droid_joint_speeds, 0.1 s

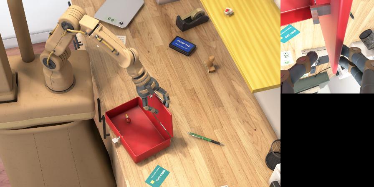R joints 33 17 106 -11 26 -55, 407 -232 206, 46 -34 -82, 86 38 33, 26, tips 0 -21 122, 10 20 123, -10 20 123. Torso joints 540. Camera 164 -1184 1518, 11 61 -78, 99 -15 2

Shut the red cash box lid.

[0.25, -0.20, 0.83, -0.87, -1.06, 1.43, 0.74, 0.000, 0.000, 0.000, 0.000, 0.000, 0.000, 0.000, 0.000, 0.000, 0.000]
